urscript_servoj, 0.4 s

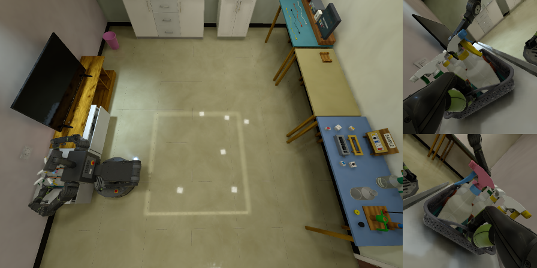R joints 47 28 -39 47 102 -79 -96, 540 -185 491, 4 32 -95, 0 95 32, 0, tips 15 43 123, 24 48 125, 6 44 122, -10 43 56, -22 42 51. L joints 61 35 -85 48 142 -63 -104, 538 172 488, 4 -33 -94, -1 94 -33, 0, tips 16 -48 122, 24 -52 125, 6 -48 124, -10 -43 56, -22 -42 51. Torso joints 131. Base. Camera -1117 311 2482, -2 -38 -93, -100 1 2
servoj([0.8155, 0.4877, -0.6854, 0.8122, 1.7877, -1.3825, -1.6821]) # right
rq_move(255) # right
set_thumb([0.015, 0.043, 0.123]) # right
set_index([0.024, 0.048, 0.125]) # right
set_middle([0.006, 0.044, 0.122]) # right
set_ring([-0.010, 0.043, 0.056]) # right
set_little([-0.022, 0.042, 0.051]) # right
servoj([1.0724, 0.6063, -1.4750, 0.8454, 2.4776, -1.1052, -1.8198]) # left
rq_move(255) # left
set_thumb([0.016, -0.048, 0.122]) # left
set_index([0.024, -0.052, 0.125]) # left
set_middle([0.006, -0.048, 0.124]) # left
set_ring([-0.010, -0.043, 0.056]) # left
set_little([-0.022, -0.042, 0.051]) # left
set_torso([0.131])
set_base([0.000, 0.000, 0.0000])

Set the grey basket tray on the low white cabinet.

servoj([0.8161, 0.4728, -0.6879, 0.7743, 1.7867, -1.3807, -1.7146]) # right
set_thumb([0.019, 0.078, 0.103]) # right
set_index([0.014, 0.023, 0.109]) # right
set_middle([0.004, 0.031, 0.112]) # right
servoj([1.0295, 0.5812, -1.3928, 0.8064, 2.4093, -1.1309, -1.8175]) # left
set_thumb([0.021, -0.085, 0.097]) # left
set_index([0.018, -0.033, 0.114]) # left
set_middle([0.003, -0.030, 0.111]) # left
set_ring([-0.010, -0.043, 0.055]) # left
set_little([-0.021, -0.041, 0.051]) # left
